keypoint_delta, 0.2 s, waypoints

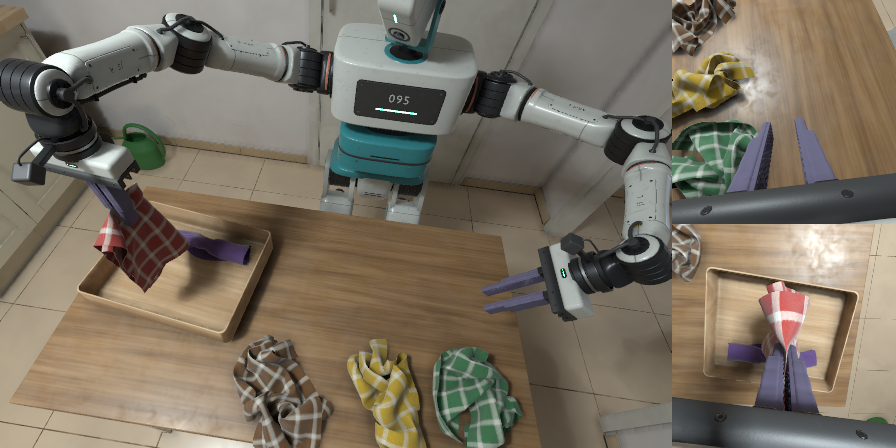R -354 517 383, -1 100 1, -97 -1 24, 4. L 359 639 292, -57 82 9, 16 0 99, 29. Base. Camera 800, 5 80 59, 100 -6 0

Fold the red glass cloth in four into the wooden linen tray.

R500500500496500501504500499 B500500500
